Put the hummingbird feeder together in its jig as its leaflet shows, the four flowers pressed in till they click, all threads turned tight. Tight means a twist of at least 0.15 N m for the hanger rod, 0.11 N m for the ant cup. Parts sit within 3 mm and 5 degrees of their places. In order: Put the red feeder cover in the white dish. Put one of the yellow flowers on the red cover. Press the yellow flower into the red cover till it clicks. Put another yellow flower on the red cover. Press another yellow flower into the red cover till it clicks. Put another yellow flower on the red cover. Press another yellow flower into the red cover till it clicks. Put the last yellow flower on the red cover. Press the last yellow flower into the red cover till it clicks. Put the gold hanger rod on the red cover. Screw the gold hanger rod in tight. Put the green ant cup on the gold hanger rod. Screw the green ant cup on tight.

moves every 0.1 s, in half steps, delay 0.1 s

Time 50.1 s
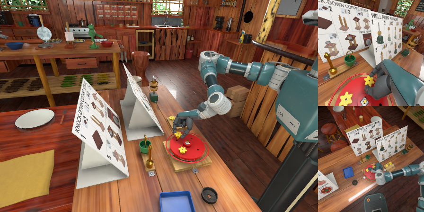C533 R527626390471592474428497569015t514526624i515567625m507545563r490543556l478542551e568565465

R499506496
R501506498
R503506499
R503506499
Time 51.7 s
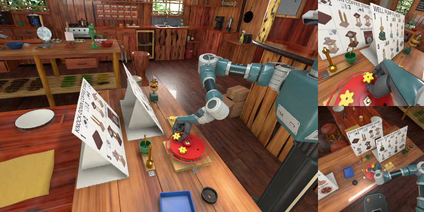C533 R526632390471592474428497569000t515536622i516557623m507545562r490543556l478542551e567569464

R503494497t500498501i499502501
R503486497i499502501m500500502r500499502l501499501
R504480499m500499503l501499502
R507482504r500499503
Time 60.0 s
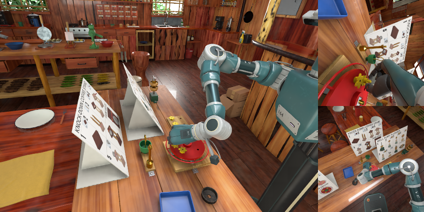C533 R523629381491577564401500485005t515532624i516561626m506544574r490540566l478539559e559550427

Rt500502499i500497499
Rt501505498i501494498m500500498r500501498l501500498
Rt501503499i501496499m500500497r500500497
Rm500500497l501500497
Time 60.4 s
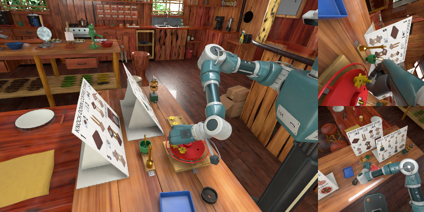C533 R523629381491577564401500485000t515535624i516557625m506544573r490540565l479539558e559550427

Rm500500497r500500497
Ri500497499m500500497l500501498
Rt500503499
hold
Rr500501499
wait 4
Rt500504499i500496499m500500498r499500499l500500499
hold
Ri501496499r500501498
hold
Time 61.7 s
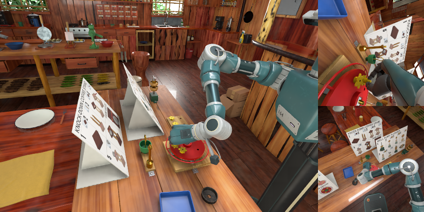C533 R523629381491577564401500485000t515535623i516556625m506544567r490541559l478540554e559550427

Rt500502499i500498499r500500499
Rt500500499i499500500r500499501
Rt500499500i500501500
Rt500498500i500502500
R503500499t500498501i500503500
Rt500497500i499504500
Rt500499500
R503500499
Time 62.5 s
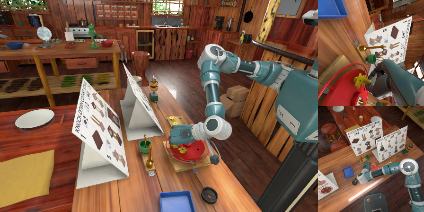C533 R523629381491577564401500485004t515533624i516559625m506544567r490541560l478540554e559550427

Rt500499500i500503500m500500502r500500502l500500502
Rm500498504l500500503
Rm500499504
Rt500499501m500499504r500500502
R503500499t500499501r500500502l500500502
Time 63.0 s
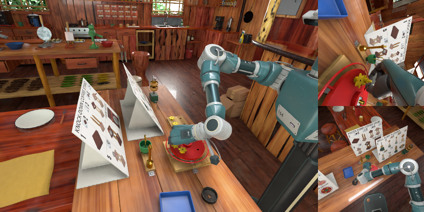C533 R523629381491577564401500485007t515531624i516563625m507543571r490541562l478540557e559551427

R503504499m500500502
R503506499m500501502r500500502
hold
Rr500500502l501499501
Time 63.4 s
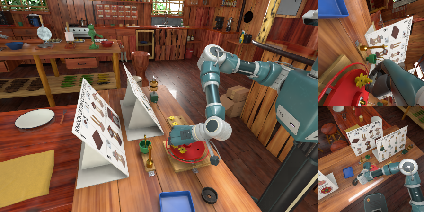C533 R523630381491577564401500485008t515530625i516563625m507543574r490541565l478540559e559551426

Rt500504500i499499500
Rt500506500i500496500
hold
Rt500501500i500498500
Rt501505498i501496499m500500499r500500499
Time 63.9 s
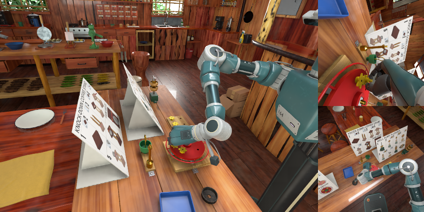C533 R523630381491577564401500485004t515534625i515562626m507544574r490541566l479539560e559551426

R501500498t501509497i501492497m500500497r500500497l500500497
Rl501500497
Rt501509497i501492497m500500497r500500497
Ri501492498m500500497r500500497l501501497
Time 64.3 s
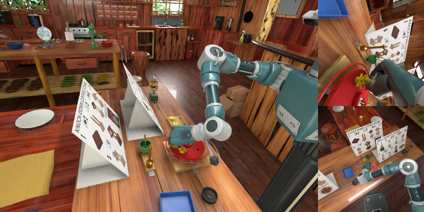C533 R523630381491577564401500485002t515535624i516561625m507544572r490541563l479539557e559551426

Rm500500497
Rm500500497r500500497l500500498
Rt501508498m500500497r500500497l500500498
hold
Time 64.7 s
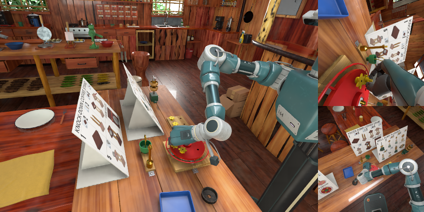C533 R523630381491577564401500485002t515535624i515561625m507544568r491540560l479540554e559551426

Rm500500497r499501497l500501498
R503500497
R503502497m500500497l500501498
hold
R503498499m500501498r500501499l500501499
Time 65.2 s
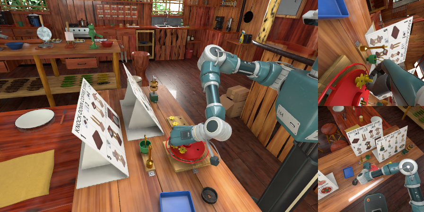C533 R523630381491577564401500485002t515535624i515561625m507544564r490541557l479541552e559551426

R503484499
R503468499
R503456499
R503456499497500501500t500506498i501494498m500500501r500501500
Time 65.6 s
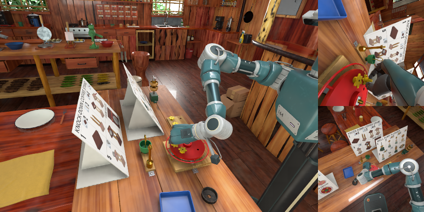C533 R523627380491577564401500485003t515535624i515561625m507545563r490542556l478542551e559549427

R504464501492500499500t500504499i500496499m500499502r500500502l501499502
R504474508486502497500m499499503r500500503
R508486513478502497500i501496499m499499503r500499503l501499503
R509492516471502499500m500500503
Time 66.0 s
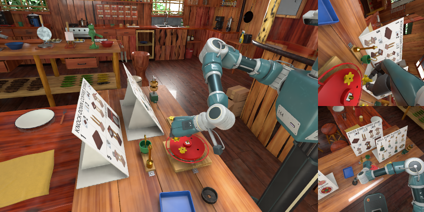C533 R523620381491580559401500486003t515535624i515561625m507544564r490542558l479541552e561545431

R511496516465500497500
R511496516463500496500
R511496518463502496500
R511496518466502495500
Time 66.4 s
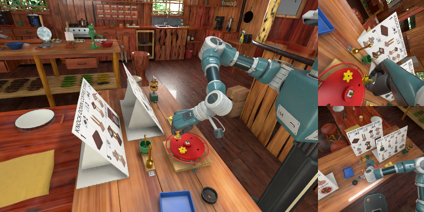C533 R525619384494592538401499486003t515535624i516561625m507544567r490541560l479540554e563546447

R511498518466502495500
R511498516463502496500
R513498519463502496500
R513498519463500496500
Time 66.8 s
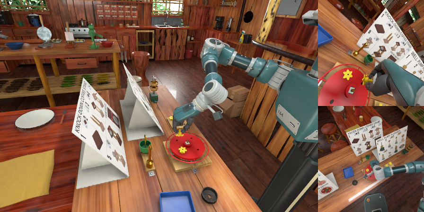C533 R528619387497599512401498488003t515535624i516561625m507544567r490541560l479540554e569550464

R511500518463500496500
R511502518463502496500
R511502518465502497500
R511500518465500497500
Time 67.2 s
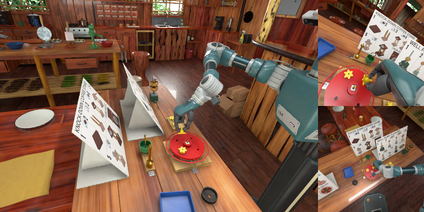C533 R530619391500598481401498490003t515535624i516561625m507544567r490541560l479540554e581559483

R511500516463500496500
R511502518464502494500
R511502518464502494500
R511502516463502496500
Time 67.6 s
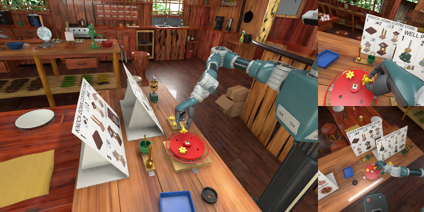C533 R532619394503591459400499491003t515535624i516561625m507544567r490541560l479540554e590564491

R511502516465500497500
R511504516467500497500
R509510511473502497500
R506518506480502497500
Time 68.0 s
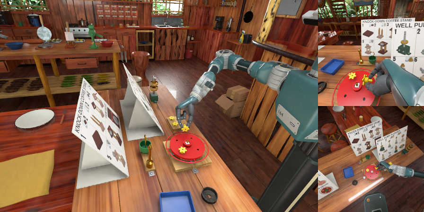C533 R535620397505576435400499492003t515535624i516561625m507544567r490541560l479540554e603571499

R503530503
R502540501496500501500
R503538499t501504499m500500501r500500501l500500501
R503532497500500500500
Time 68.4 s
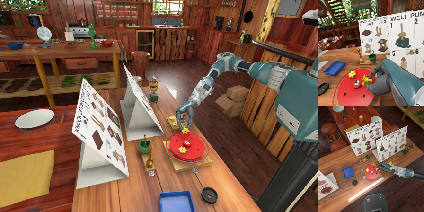C533 R535625398505571429400500493003t515535624i516561625m507544567r490541560l479540554e604574499

R503518497
hold
hold
R501504498
